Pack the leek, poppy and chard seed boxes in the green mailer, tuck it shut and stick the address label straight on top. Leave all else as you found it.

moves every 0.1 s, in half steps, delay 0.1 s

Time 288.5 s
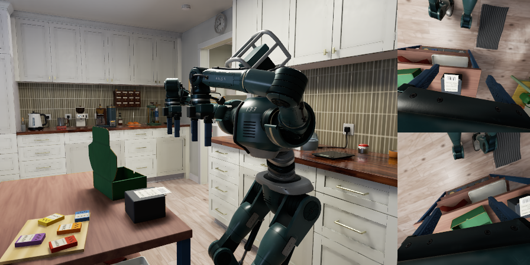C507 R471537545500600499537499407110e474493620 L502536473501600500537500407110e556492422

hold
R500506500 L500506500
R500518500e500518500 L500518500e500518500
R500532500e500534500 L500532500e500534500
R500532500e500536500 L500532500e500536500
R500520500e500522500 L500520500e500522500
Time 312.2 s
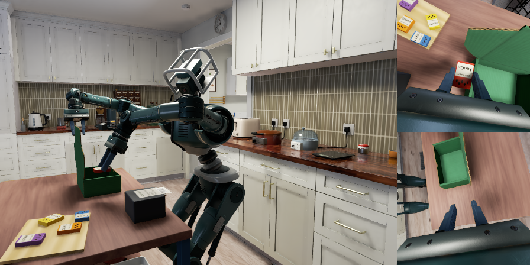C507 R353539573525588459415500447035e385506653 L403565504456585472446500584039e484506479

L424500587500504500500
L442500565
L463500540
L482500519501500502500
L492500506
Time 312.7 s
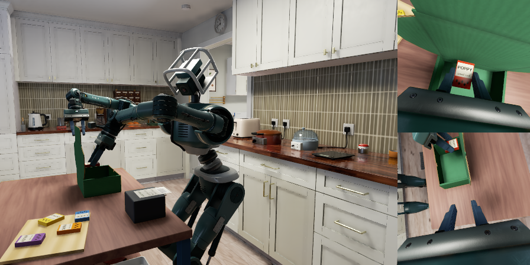C507 R353539574525588459415500447035e385506653 L387565522456585472447500585039e468506490

hold
L500500500
hold
hold
L500520500500502500500
L499542498
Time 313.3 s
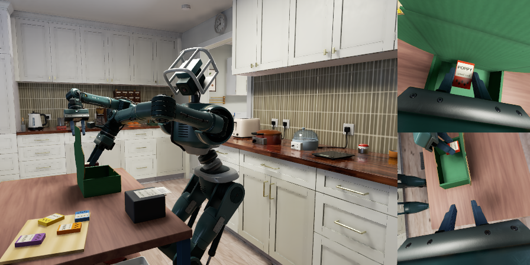C507 R353539574525588459415500447035e385506653 L387567522455585473448500585039e468507490

L499564498
L500576500e490534500
L501572502e490530503
L500560500e491530502
L500546500e491520505
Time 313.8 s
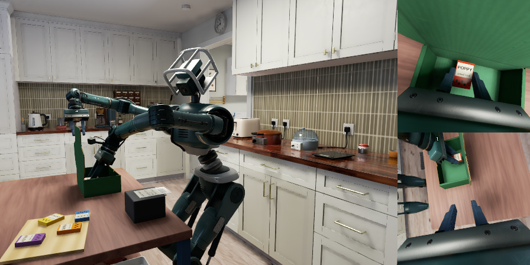C507 R353539574525588459415500447035e385507653 L387585522455585473448500585039e465516490

L500532500e496516501
L500518500e499514498
L500510500500500500510e498504501
L500506500500500500508e500502500
Le500502500
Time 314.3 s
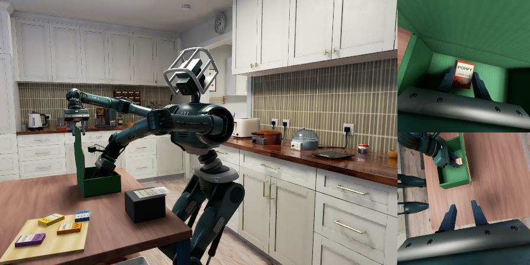C507 R353539574525588459415500447035e385507653 L387590522455585473448500586049e464519490

hold
hold
hold
L500488500
L500474500
L500452500
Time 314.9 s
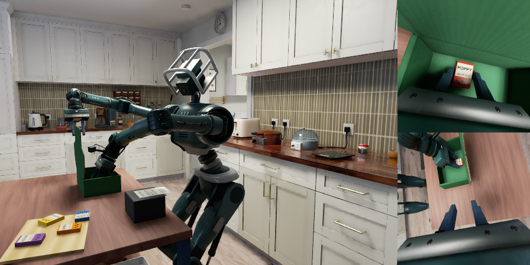C507 R353539573525588459415500447035e385507653 L387588522455585473448500586047e465517490

L500434500
L502424499
L506424495500500500526
L521438478502502496500e531460485
L538458459502502493500e547472469
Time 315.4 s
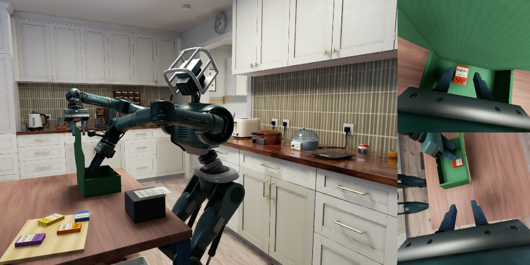C507 R353539574525588459415500447035e385507653 L388570521455585473448500586055e470507488

L558478435504504492500e569490452
L572494421504504489500e586502444
L579502413506504488500e594508447
L576504413506506488500e594512454
L565506411506506488500e585514465
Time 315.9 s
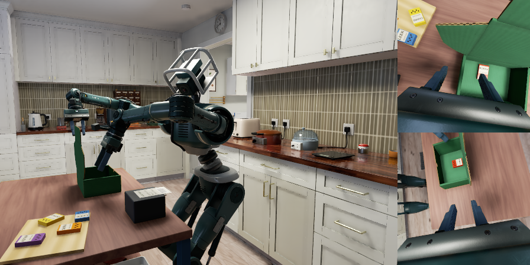C507 R353539573525588459415500447035e385507653 L406566502462590479452500588073e493508474

L551508407506504488500e572514475
L533514404506504488500
L516518399504506486500
L499522398504506486500
L487524395506504488500
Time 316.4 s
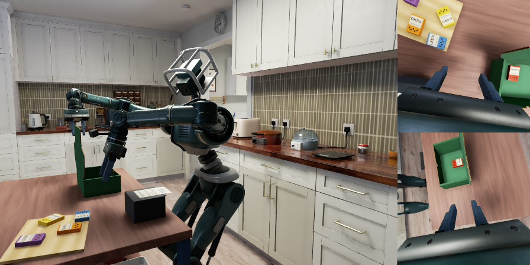C507 R353539574525588459415500447035e385507653 L416569476472595486457501590073e504513470

R500500500 L478526397507506489500
L475526402505506491500
L478520425504504492500
L485512456
L492506478499502498500
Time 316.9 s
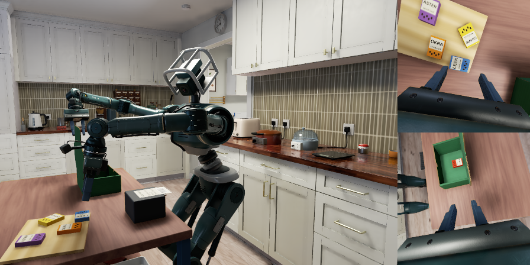C507 R353539573525588459415500447035e385507653 L411575451480598493460499592073e494517472

L495502491
hold
L500500500
hold
hold
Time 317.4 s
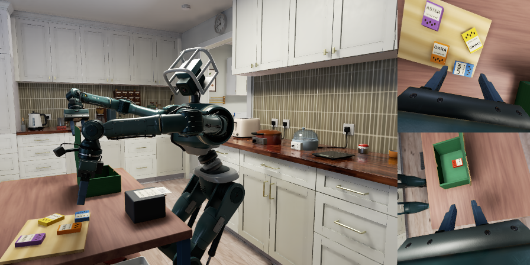C507 R353539574525588459415500447035e385507653 L410576449481598492461500592073e493518473

L500512500
L500528503
L501540504
L500542503
L501540502
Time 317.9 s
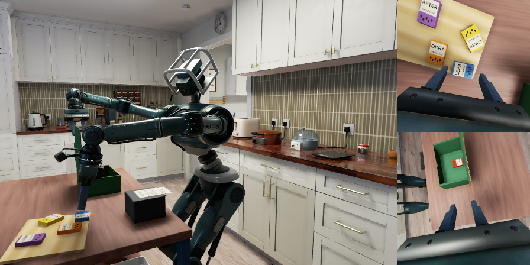C507 R353539574525588459415500447035e385507653 L410582450481598492461500592073e493521472

L500534500
L500524500
L500514500
L500508500
hold
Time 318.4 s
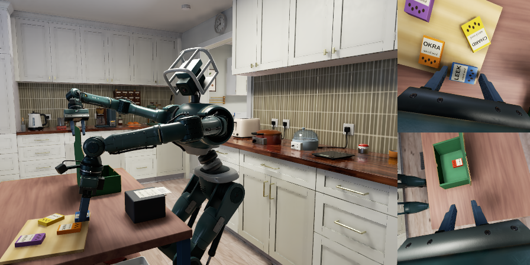C507 R353539574525588459415500447035e385507653 L410589450481598492461500592073e492523472

hold
L500500500500500500496
hold
L500500500500500500496
hold
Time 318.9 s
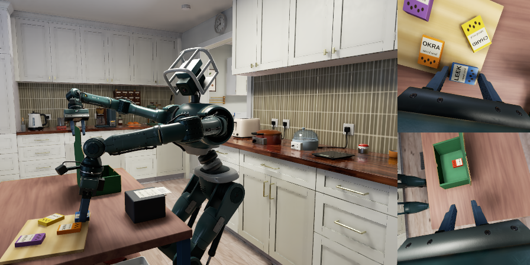C507 R353539574525588459415500447035e385507653 L410589450481598492461500592065e492524472

L500498500500500500496
hold
L500500500500500500496
hold
L500500500500500500496
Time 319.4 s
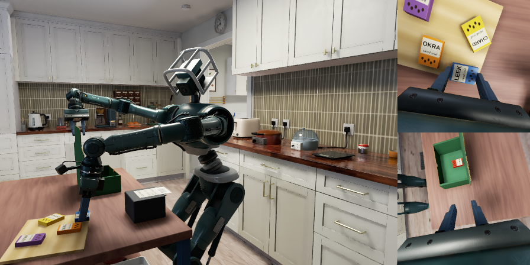C507 R353539574525588459415500447035e385507653 L410589450481598492461500592058e492523472

hold
L500500500500500500496
L500500500500500500505
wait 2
L500490500
L501476502
L502456509e504474499
L500444523e507468499
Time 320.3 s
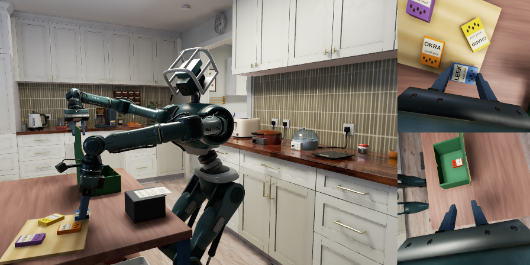C507 R353539573525588459415500447035e385507653 L410586450481598492461500592057e493521472

L501444556502498499500e510468500
L502452586502496499500e513470500
L502458604500494500500e507468502
L503460611500494500500
L504460616502494499500
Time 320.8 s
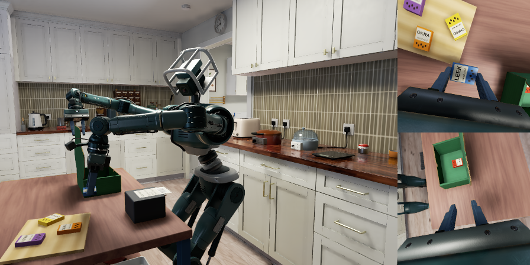C507 R353539573525588459415500447035e385506653 L411572471481598491458500591057e495512473

L504460616502494499500
L502460617502494499500
L501462615500494500500
L497470613500494500500
L489482610502494499500e448472534
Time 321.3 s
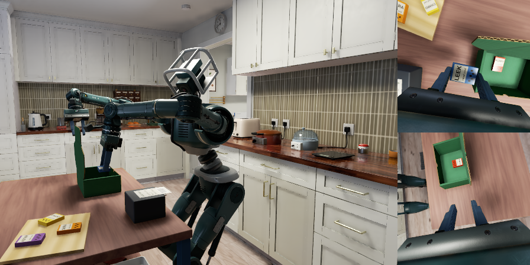C507 R353539574525588459415500447035e385507653 L411561505482598490452500588057e488504478

L472508602502494499500e436482542
L459526590501494502500e428498545
L463530566503496500500e442508537
L474520541
L488512520500498500500
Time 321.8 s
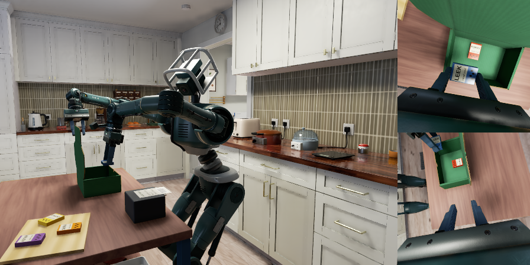C507 R353539574525588459415500447035e385507653 L403565525483598490448500585057e472503488

L493504508
hold
hold
hold
L500520500
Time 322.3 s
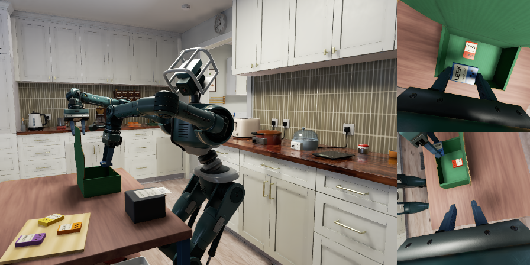C507 R353539573525588459415500447035e385507653 L402566527483598489447500585057e471503489

L500544500
L498564501
L500572500
L500568500
L500560500
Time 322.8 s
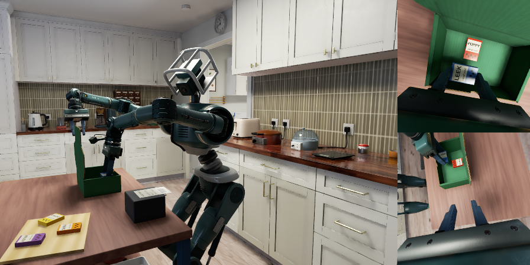C507 R353539574525588459415500447035e385507653 L402582527483598489448500585057e468511488

L500544500
L500530500
L500518500
L500512500501500502510
L500506500501500502509
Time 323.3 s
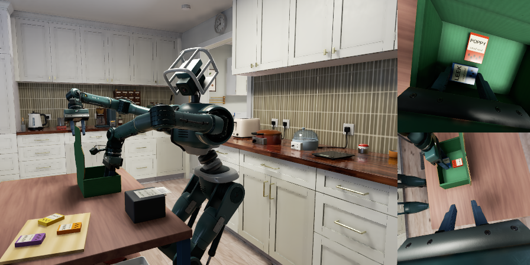C507 R353539574525588459415500447035e385507653 L402590527482598490448500585059e467515488

hold
hold
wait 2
L500486500
L500470500
L500448500
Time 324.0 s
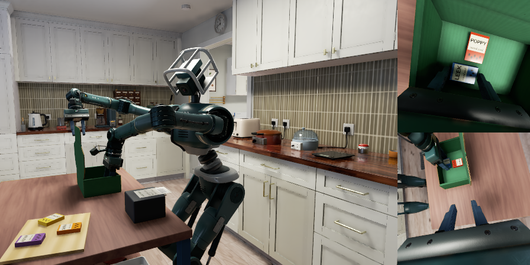C507 R353539573525588459415500447035e385507653 L402588527482598490448499585066e468514488

L500428500e510458502
L502418496
L506422488499498498493
L514444460497494500500
L523468433497490503500
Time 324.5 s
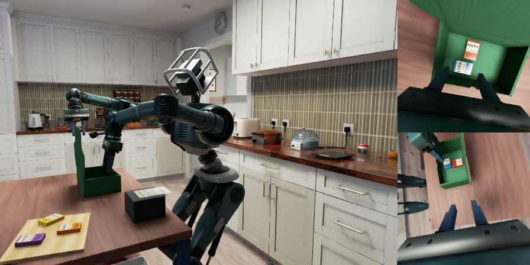C507 R353539574525588459415500447035e385507653 L403569525482598489447500585059e473504487

L536492404497484503500
L540508388494480502500
L541514382494480502500
L538512382495480504500e569508467
L523512386495478504500
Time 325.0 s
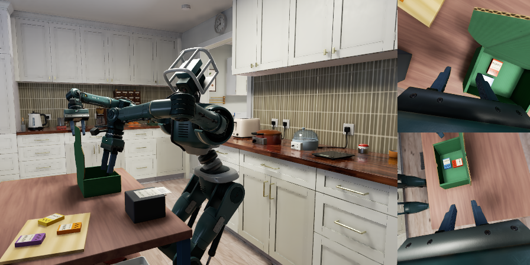C507 R353539574525588459415500447035e385507653 L413569497482597482434501575059e492506475

L505512388494478502500
L484514392494480502500
L466514394494480505500
L444514399494480505500
L430514405495480507500
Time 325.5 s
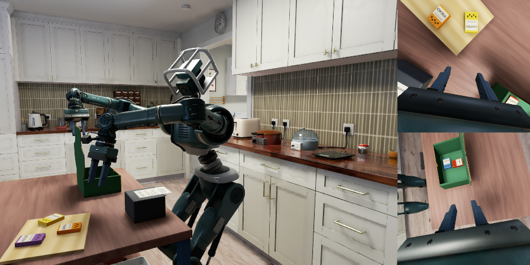C507 R353539573525588459415500447035e385507653 L410572467483595474420502560059e491511474

L425512411495480507500
L429512416494482505500
L443510436495486504500
L460508457497492503500
L475504476498496504500
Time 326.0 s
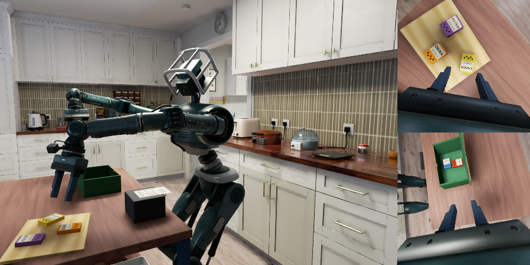C507 R353539573525588459415500447035e385507653 L393575445484593468411501546059e472518484

L487502490
L493500498498498501500
hold
hold
hold
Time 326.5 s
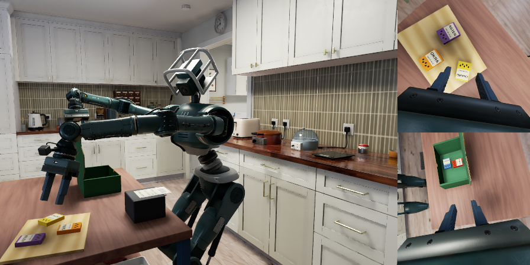C507 R353539574525588459415500447035e385507653 L390575443483593467411500545059e470519486

L500514500
L496528501
L496538501
L496542501
L497538500
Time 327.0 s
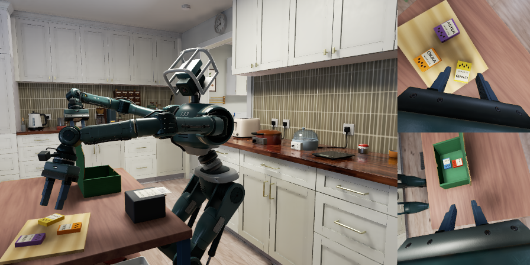C507 R353539574525588459415500447035e385507653 L389582443483593467411500545059e468523486

L500534500
L500524500
L500516500
hold
hold
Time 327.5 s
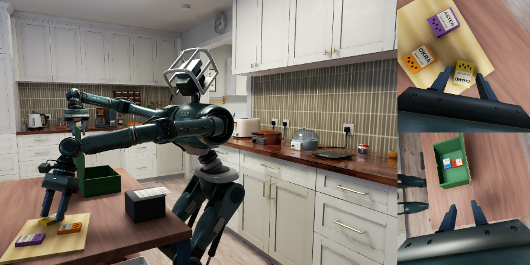C507 R353539573525588459415500447035e385507653 L389589443483593467411500545059e468526487

L500500500500500500496
hold
L500500500500500500496
L500498500500500500496
L500498500500500500496
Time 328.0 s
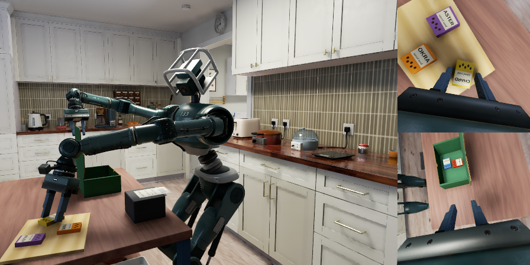C507 R353539574525588459415500447035e385507653 L389589443483593467411500545051e468526487

L500500500500500500496
L500500500500500500496
L500500500500500500496
L500500500500500500496
L500500500500500500496
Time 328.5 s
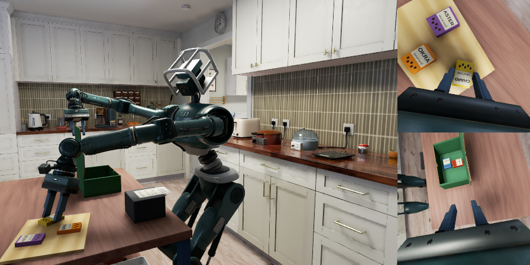C507 R353539574525588459415500447035e385507653 L389588443483593467411500545040e468526487

L500500500500500500496
hold
L500500500500500500496
L500500500500500500505
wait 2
L500488500
L501472502
L508454509500502500500
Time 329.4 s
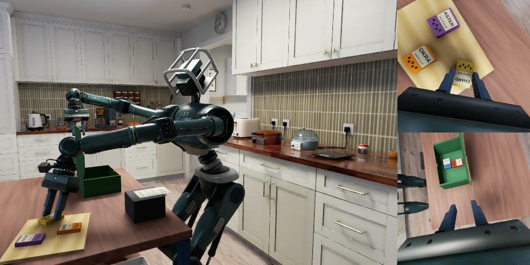C507 R353539573525588459415500447035e385507653 L389586443483593467411500545039e468525486

L516446523500504500500
L532452543500508500500e556448465
L546466563500510500500
L556472578502512499500
L566472591502516499500
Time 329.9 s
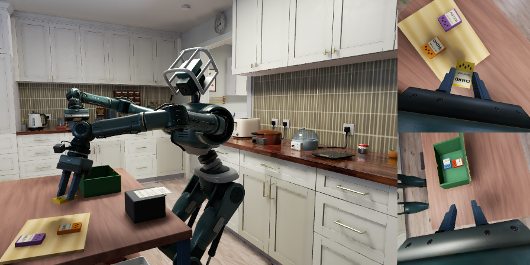C507 R353539573525588459415500447035e385507653 L399574457481593468414500552039e484512477

L569470598502518499500
L568472602502518499500
L554476605502516499500e541474493
L534480606502516499500e511474504
L510484608502518499500
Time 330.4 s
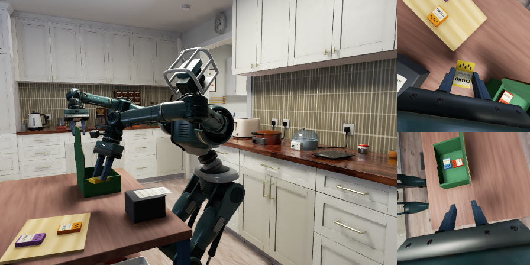C507 R353539574525588459415500447035e385507653 L415567484476593472424500565039e497505474

L486490609502518499500
L464494609502516499500
L446498611502518499500
L435498614500518500500e410488555
L433500614501516502500e412490563
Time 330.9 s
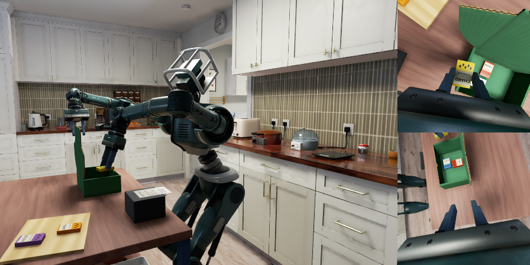C507 R353539573525588459415500447035e385507653 L404566515473593476436500576039e478502484

L433498611500516503500e418498567
L436500609501518502500e423500573
L445500594501516502500e438504566
L462500564500510500500
L479500535500506500500
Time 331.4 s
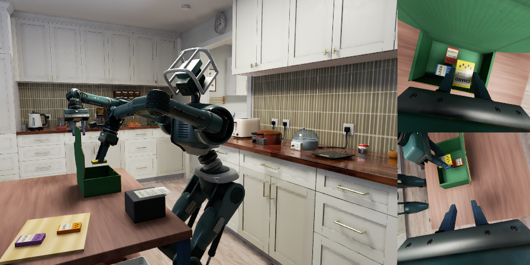C507 R353539574525588459415500447035e385507653 L388565540469593480446500584039e460502501

L490500516
hold
L498500501
hold
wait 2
L502520499
